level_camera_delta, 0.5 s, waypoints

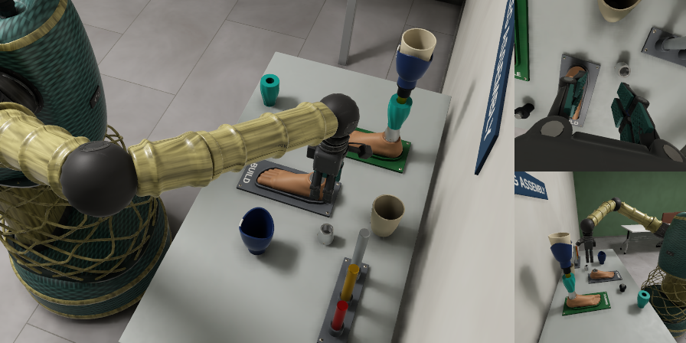R 156 1050 756, 0 100 0, -36 0 -93, 54. Base. Camera 1192, 0 80 60, 100 0 0

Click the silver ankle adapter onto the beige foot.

R510552440500500500501 B500500500
